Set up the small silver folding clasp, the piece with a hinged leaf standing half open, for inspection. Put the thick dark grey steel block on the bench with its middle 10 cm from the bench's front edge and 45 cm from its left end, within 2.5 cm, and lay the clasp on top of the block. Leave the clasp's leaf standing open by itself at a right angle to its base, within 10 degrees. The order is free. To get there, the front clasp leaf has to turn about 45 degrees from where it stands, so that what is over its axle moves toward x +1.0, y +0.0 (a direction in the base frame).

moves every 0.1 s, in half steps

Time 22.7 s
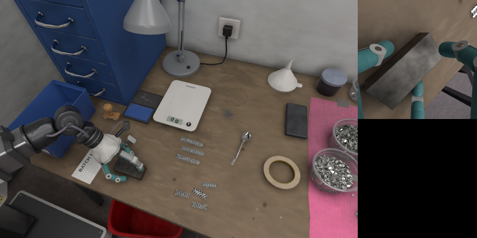C555 R452681329554582479507471404065t500459647i534520647m464520647e399630327

hold
Rm501500500
hold
R500498500
R500488500e500488500
R500472500e500472500
R500456500e498460500
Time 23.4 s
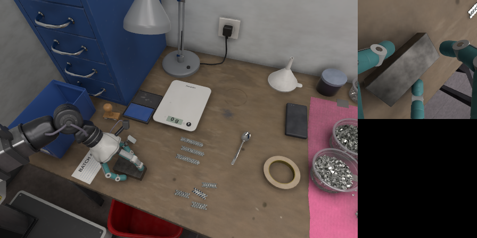C555 R452678329553582479507471404064t500460647i534520647m465520647e400628327

R500446500e496454501
R500444500e494454501
R500446500e496454501
R500458500e504454499
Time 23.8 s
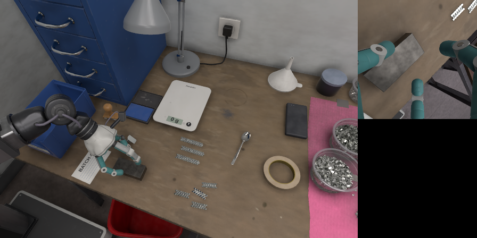C555 R452668329554581479506471405064t500460647i534520647m465520647e399618328

R500474498e504472499
hold
hold
R500504508496494503500i499499500
